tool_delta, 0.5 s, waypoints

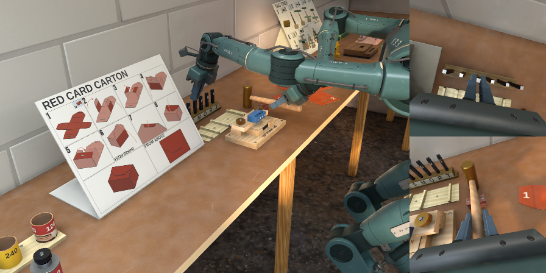R 231 574 1321, -63 64 44, 58 1 81, 23. L -53 517 1284, -31 93 22, 58 1 81, 8. Base. Camera 613, -2 47 88, 100 4 0

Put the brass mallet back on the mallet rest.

R500500500500501500519 L495501511500500500497 B500500500
